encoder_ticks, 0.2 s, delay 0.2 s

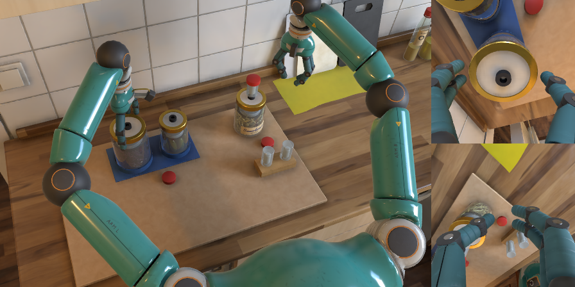R joints 145 53 -85 50 -72 111 -18, 620 -203 199, -1 -1 -100, -65 -76 1, 24, tips 0 -21 145, 12 20 146, -12 20 147. L joints 136 69 -77 72 -75 109 -163, 586 270 155, 0 0 -100, -95 32 0, 108, tips 0 63 145, 12 -62 147, -12 -62 146. Torso joints 326. Base. Camera -211 270 1021, 61 -19 -77, -27 -96 2
3695,2647,1085,2618,1225,3315,1841,24,0,-21,145,12,20,146,-12,20,147,3593,2835,1173,2869,1199,3289,194,108,0,63,145,12,-62,147,-12,-62,146,326,0,0,2048

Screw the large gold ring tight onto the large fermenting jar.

3730,2653,1088,2664,1200,3308,1843,49,0,-37,145,12,36,147,-12,36,147,3617,2821,1176,2833,1198,3316,223,109,0,64,145,12,-63,146,-12,-63,146,326,0,0,2048
